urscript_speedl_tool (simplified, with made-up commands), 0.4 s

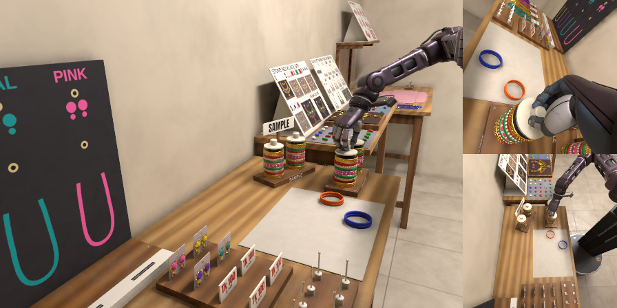R 338 318 962, 1 100 -1, -86 0 -51, 13, tips 13 29 104, 19 53 105, 3 57 105, -11 49 102, -23 51 92. Base. Camera 454, -1 32 95, 100 4 0

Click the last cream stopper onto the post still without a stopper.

speedl(in_tool([0.002, -0.001, -0.002, 0.00, 0.00, 0.00]), a=5)
rq_move(255)
set_thumb([-0.004, -0.044, 0.018])
set_index([0.003, 0.029, 0.010])
set_middle([-0.001, 0.020, 0.007])
set_ring([0.000, 0.000, 0.000])
set_little([0.000, 0.000, 0.000])
set_base([0.000, 0.000, 0.000])
